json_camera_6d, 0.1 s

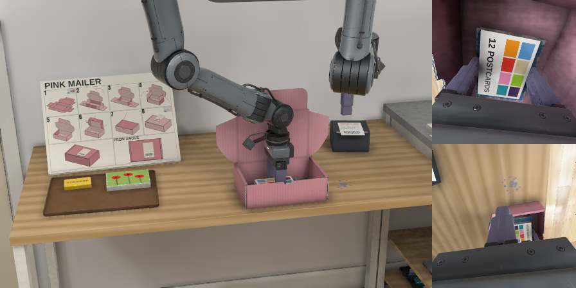R 376 -97 1893, 2 93 37, 18 36 -92, 0. L 173 109 1889, 2 93 37, -17 -36 92, 78. Base. Camera 1585, -2 -93 -37
{"right": {"position": [0.376, -0.097, 1.893], "rotation": [0.984, -0.086, 0.155, 0.176, 0.362, -0.915], "gripper": 0.000}, "left": {"position": [0.173, 0.109, 1.889], "rotation": [-0.985, 0.077, -0.152, -0.170, -0.362, 0.916], "gripper": 0.078}, "base": [0.000, 0.000, 0.000]}

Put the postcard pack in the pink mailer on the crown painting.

{"right": {"position": [0.376, -0.097, 1.893], "rotation": [0.984, -0.085, 0.155, 0.176, 0.362, -0.915], "gripper": 0.000}, "left": {"position": [0.173, 0.111, 1.889], "rotation": [-0.985, 0.078, -0.151, -0.169, -0.364, 0.916], "gripper": 0.089}, "base": [0.000, 0.000, 0.000]}
